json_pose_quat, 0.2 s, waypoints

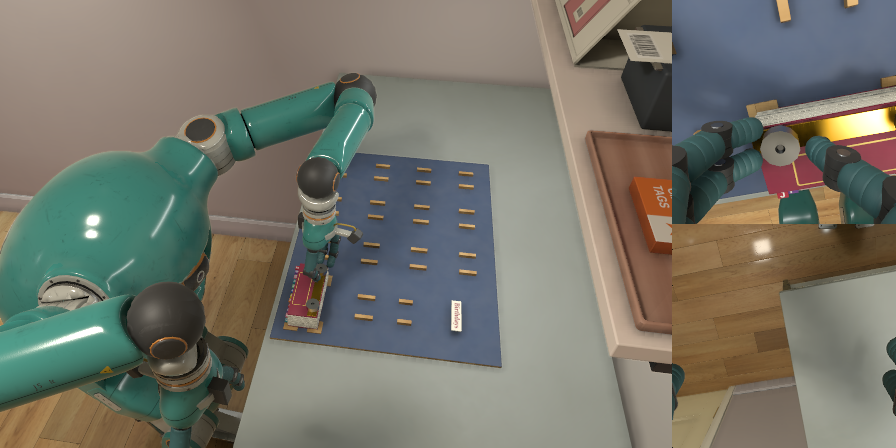R 371 -346 1073, 0 0 -100, 0 100 0, 126, tips 0 -75 146, 12 74 147, -12 74 147. L 380 102 888, 0 0 -100, -13 -99 0, 27, tips 0 23 146, 12 -22 147, -12 -22 147. Base. Camera 615 -610 1754, -19 68 -70, 96 27 0
{"right": {"position": [0.371, -0.346, 1.073], "rotation": [0.000, 0.000, -1.000, 0.000], "gripper": 0.126, "thumb": [0.000, -0.075, 0.146], "index": [0.012, 0.074, 0.147], "middle": [-0.012, 0.074, 0.147]}, "left": {"position": [0.380, 0.102, 0.888], "rotation": [0.002, -0.998, 0.066, 0.001], "gripper": 0.027, "thumb": [0.000, 0.023, 0.146], "index": [0.012, -0.022, 0.147], "middle": [-0.012, -0.022, 0.147]}, "base": [0.000, 0.000, 0.000]}

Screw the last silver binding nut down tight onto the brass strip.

{"left": {"rotation": [0.002, -0.984, -0.176, 0.000], "thumb": [0.000, 0.022, 0.146], "index": [0.012, -0.021, 0.147]}}
